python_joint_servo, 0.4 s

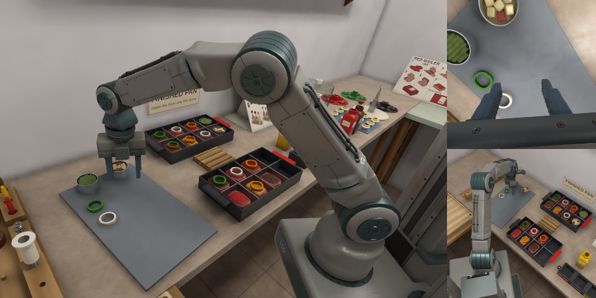R joints 11 40 -20 82 15 61 47, 596 -240 103, 0 0 -100, -99 -14 0, 57. Torso joints 504. Base. Camera 473 369 578, -19 -83 -53, -98 15 12
arm.servo_j([0.195, 0.694, -0.355, 1.425, 0.255, 1.072, 0.828])
arm.gripper.move(0.057)
torso.move(0.504)
base.move(0.000, 0.000, 0.000)

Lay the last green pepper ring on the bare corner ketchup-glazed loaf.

arm.servo_j([0.157, 0.876, -0.352, 1.128, 0.292, 1.182, 1.012])
